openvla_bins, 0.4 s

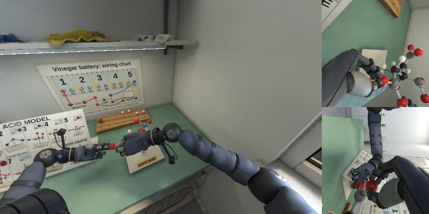R -152 172 469, -64 21 74, -70 21 -68, 19, tips 16 31 124, 25 65 125, 6 65 125, -10 43 56, -22 42 51. L -261 198 530, 99 -11 -5, -8 -26 -96, 1, tips 16 -41 123, 23 -55 125, 6 -59 126, -10 -41 62, -22 -39 57. Base. Head 22 33. Camera 590, 0 -84 -55

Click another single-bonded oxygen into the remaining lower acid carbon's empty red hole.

129 127 122 128 128 128 10 128 128 128 128 128 128 128 128 128 128 128 128 128 128 128 125 128 129 128 128 128 0 128 128 128 128 128 128 128 128 128 128 128 128 128 128 128 128 128 128 128 128
